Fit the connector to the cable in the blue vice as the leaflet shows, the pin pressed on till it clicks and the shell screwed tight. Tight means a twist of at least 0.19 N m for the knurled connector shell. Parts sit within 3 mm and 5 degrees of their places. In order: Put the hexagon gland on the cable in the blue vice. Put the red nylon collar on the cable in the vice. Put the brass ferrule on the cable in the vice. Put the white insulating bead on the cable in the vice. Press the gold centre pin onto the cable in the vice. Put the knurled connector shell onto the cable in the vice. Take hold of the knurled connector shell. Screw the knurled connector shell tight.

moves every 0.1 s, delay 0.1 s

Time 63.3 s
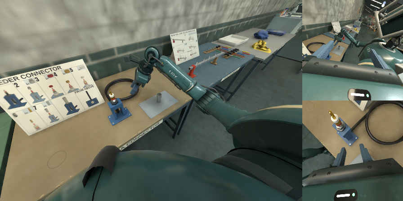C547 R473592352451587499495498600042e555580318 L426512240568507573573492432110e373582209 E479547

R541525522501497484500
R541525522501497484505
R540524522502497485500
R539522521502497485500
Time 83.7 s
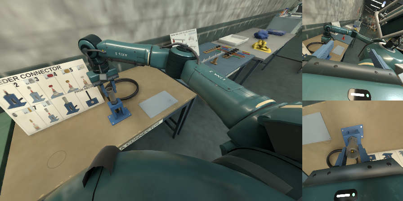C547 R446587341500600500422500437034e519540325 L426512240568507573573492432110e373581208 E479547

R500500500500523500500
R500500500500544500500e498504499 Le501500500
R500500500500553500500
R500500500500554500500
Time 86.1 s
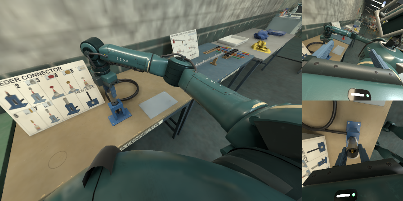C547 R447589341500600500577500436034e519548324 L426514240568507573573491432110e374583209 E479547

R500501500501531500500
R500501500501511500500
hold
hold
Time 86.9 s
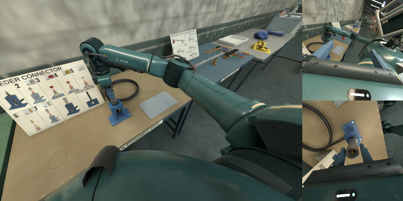C547 R447590341500600500537500407044e518549324 L426514240568507573573491432110e374583209 E479547

R500499500500496500500
R500499500500477500500
R500500500500457500500
R500500500500448500500
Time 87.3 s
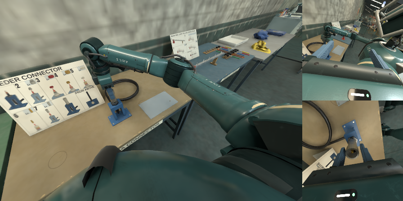C547 R447589341500600501551501414044e518548324 L426514240568507573573491432110e374583209 E479547

R500500501500446500500
R500500501500445500500
R500500501500445500500
R500500500500445500500
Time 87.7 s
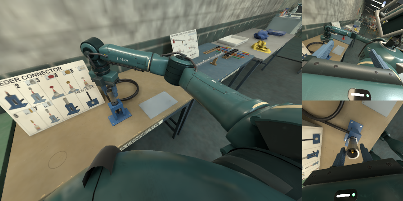C547 R446589341499600500598501478044e519547324 L426514240568507573573491432110e374583209 E479547

R500500500500446500500
R500500500500446500500
R500499500500445500500
R500499500500445500500
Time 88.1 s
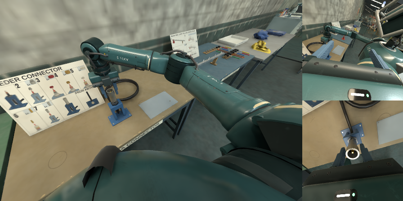C547 R446590341499600500582501557044e519545324 L426514240568507573573491432110e374583209 E479547

R500500501500446500500
R500501500500446500500
R500500500500445500500
R500499500500445500500
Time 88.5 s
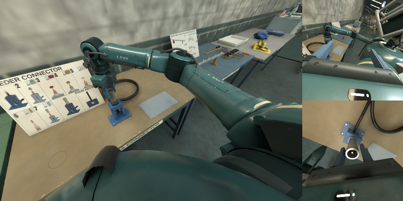C547 R446589341500600499512501599044e519544325 L426514240568507573573491432110e374583209 E479547

R500500500500446500500
R500500500500446499500
R500500500500445499500
R499500500500445500500
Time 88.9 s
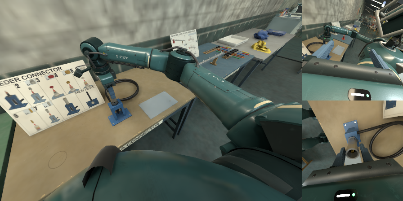C547 R446589341501600500435501576044e519542324 L426514240568507573573491432110e374583209 E479547

R500500500500445500500
R500500500500446500500
R500500500499446500496
R500500500500445500500
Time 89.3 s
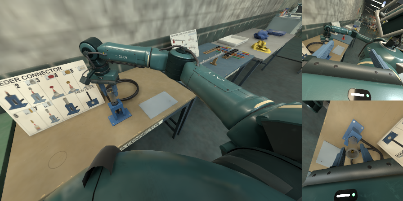C547 R446589341501600500400500502044e519541325 L426514240568507573573491432110e374583209 E479547

R500500500500449500500e500502500
R500500500500469500500
R500500500500489500500
hold
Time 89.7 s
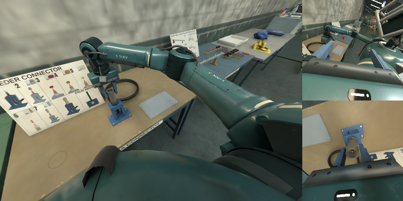C547 R446589341500600500421500439040e519542325 L426514240568507573573492432110e374583209 E479547

R500500500500501499460
hold
R500500499500500500500
hold
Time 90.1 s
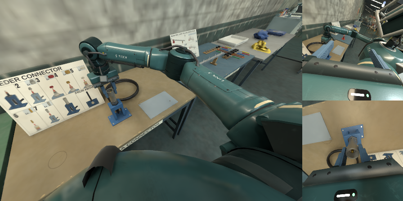C547 R446589341501600500422501438035e519541324 L426514240568507573573491432110e374583209 E479547

R500500500500504500500
R500500500500523500500
R500500500500544500500
R500500500500553500500
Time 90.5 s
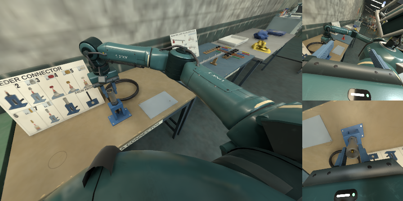C547 R446589341501600501413501450035e519542325 L426514240568507573573491432110e374583209 E479547

R500500500500554500500
R500500500500555500500
R500500500500555501500
R500501500500554501500
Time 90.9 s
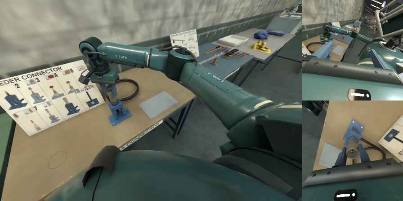C547 R446589341501600500404501529035e518542324 L426514240568507573573491432110e374583209 E479547

R500501500500554500500
R499500500500555500500
R499501500500555500500e500507499
R500501500500555500500
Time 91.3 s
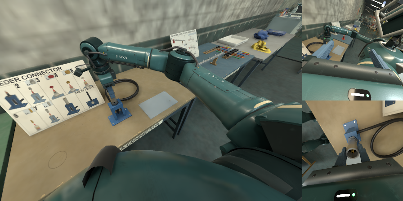C547 R446589341501600499457501590035e519543324 L426514240568507573573492432110e374583209 E479547

R500501500501555501500
R500501500501554500500
R500501501500554500500
R500501501500555500500
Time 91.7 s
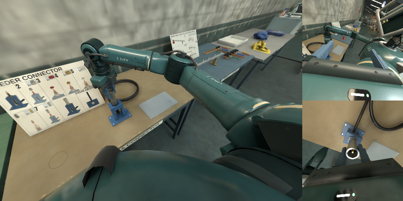C547 R446590341500600500538500592035e519546324 L426514240568507573573492432110e375584209 E479547

R500501500500555500500
R500501500501555500500
R500501500501555500500
R500501500500554500500
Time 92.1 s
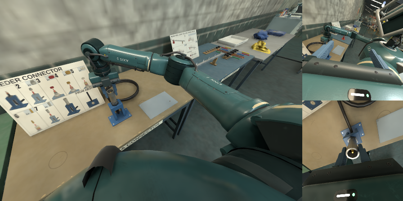C547 R446590341500600500594500534035e519547324 L426514240568507573573491432110e375584209 E479547

R500501500500554500500
R500501500500555500500
R500501500500555500500
R500501500500555500500
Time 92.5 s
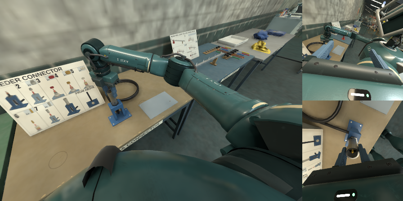C547 R446590341499600500588501453035e519548324 L426514240568507573573491432110e375584209 E479547

R500501500500551500500
R500501500500531500500
hold
R500501500500502500500
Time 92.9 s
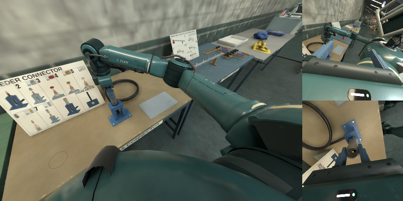C547 R446590341499600500539501408035e518549324 L426514240568507573573491432110e375584209 E479547

hold
hold
R500501500500499500510
R500501500500499500509
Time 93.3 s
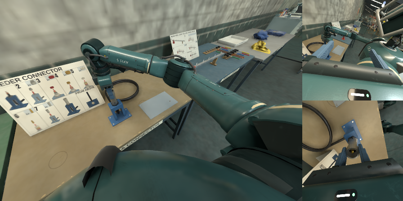C547 R446590341499600500537501407035e518549324 L426514240568507573573492432110e375584209 E479547

hold
hold
R500499500500496500500
R500499500500477500500
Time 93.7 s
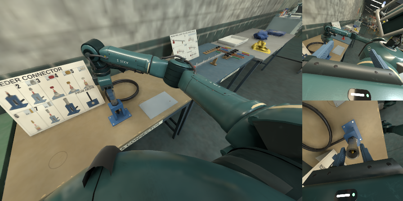C547 R446591341499600500537500407044e518549324 L426514240568507573573491432110e375584209 E479547

R500500500500457500500
R500500500500447500500
R500500500500445500500
R500500501500446500500
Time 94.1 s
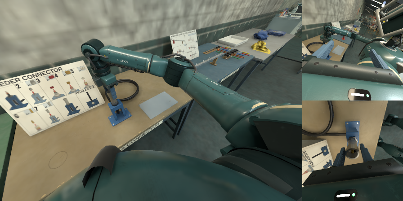C547 R446591341499600500580500441044e519548324 L426514240568507573573491432110e375584209 E479547

R500500501500446500500
R500499500500445500500
R501500500500445500500e502501500
R500500500500446500500
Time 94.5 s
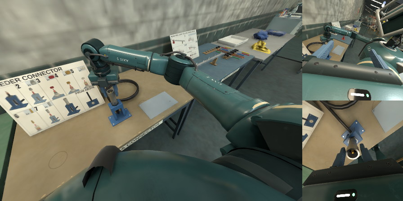C547 R446590341500600500598500520044e519546324 L426514240568507573573491432110e375584209 E479547

R500500501500446500500
R500500501500445500500
R500500500500445500500
R499500500500446500500
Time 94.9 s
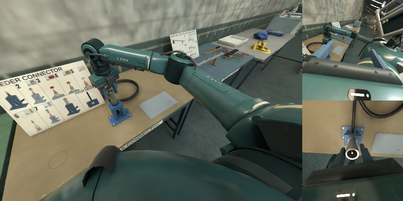C547 R447591341500600499551501586044e519545324 L426514240568507573573491432110e375584209 E479547

R499500500500446500500
R500500500500445500500
R500500500500445500500
R500500500500446500500
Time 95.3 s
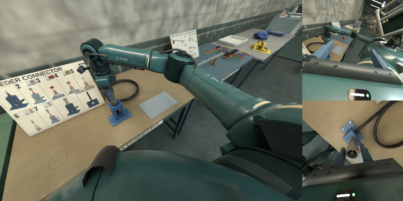C547 R446590341500600500471500596044e519544324 L426514240568507573573491432110e375584209 E479547

R500500500500446500500
R500499500500445500500
R500499500499445500500
R500500500500446499500
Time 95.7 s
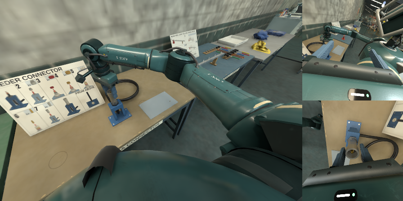C547 R446590341500600500410500543044e519543324 L426514240568507573573491432110e375584209 E479547

R500500500500446500496
R500500499500445500500e500501501
R500500500500449500500
R500500500500469499500
